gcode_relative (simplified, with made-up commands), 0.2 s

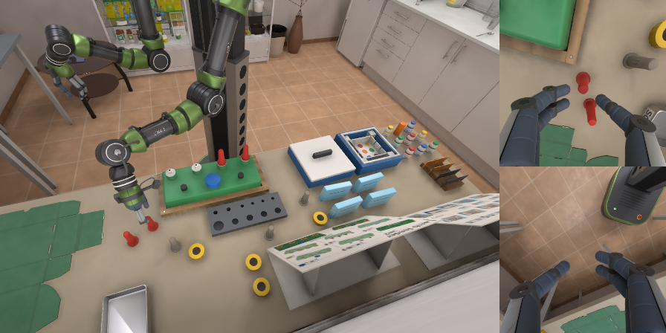R 397 -390 212, 0 0 -100, -37 93 0, 37, tips 0 -28 146, 12 27 147, -12 26 147. L 624 193 106, -1 0 -100, 55 83 0, 37, tips 0 28 146, 12 -27 147, -12 -26 147. Base. Camera 778 655 814, -56 -29 -78, -50 86 4

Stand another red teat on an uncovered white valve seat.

T1 G91 G1 X0.0 Y0.0 Z0.0 A0.0 B0.0 C0.0 S37.6
T2 G91 G1 X-0.1 Y0.1 Z-2.3 A-0.1 B-0.2 C0.2 S37.2
